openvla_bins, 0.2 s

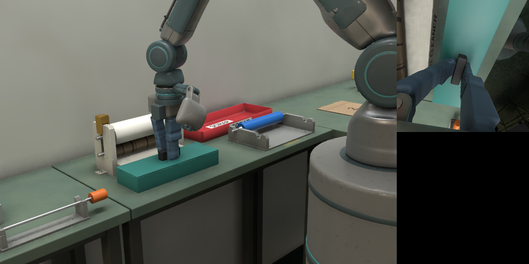R -67 55 1179, 3 95 30, 67 20 -71, 17. Base. Camera 454, -3 -95 -30

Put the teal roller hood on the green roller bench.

128 128 128 128 128 128 119 128 128 128
